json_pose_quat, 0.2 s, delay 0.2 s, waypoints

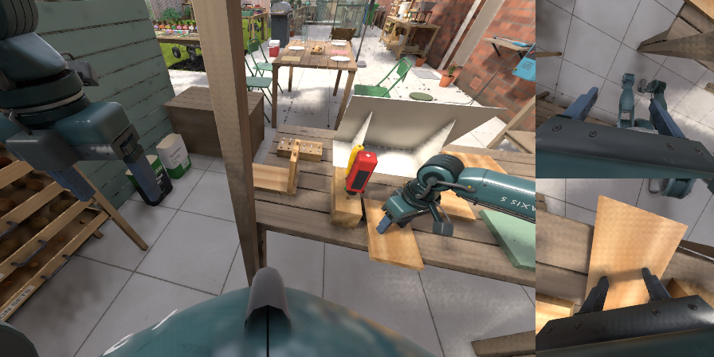R 407 -346 30, 3 1 -100, -27 96 0, 59. L 298 217 294, -1 -1 -100, 0 -100 1, 89. Base. Head 0 44. Camera 110 2 501, 72 0 -69, 0 -100 0
{"right": {"position": [0.407, -0.346, 0.030], "rotation": [0.016, -0.138, 0.990, 0.001], "gripper": 0.059}, "left": {"position": [0.298, 0.217, 0.294], "rotation": [0.005, 1.000, 0.002, -0.003], "gripper": 0.089}, "base": [0.000, 0.000, 0.000], "head": [0.000, 0.768]}

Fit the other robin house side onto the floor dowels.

{"right": {"position": [0.392, -0.345, 0.011], "rotation": [0.015, -0.138, 0.990, -0.003], "gripper": 0.060}, "left": {"position": [0.300, 0.215, 0.293], "rotation": [0.004, 1.000, -0.002, -0.004]}, "base": [0.000, 0.000, -0.001]}
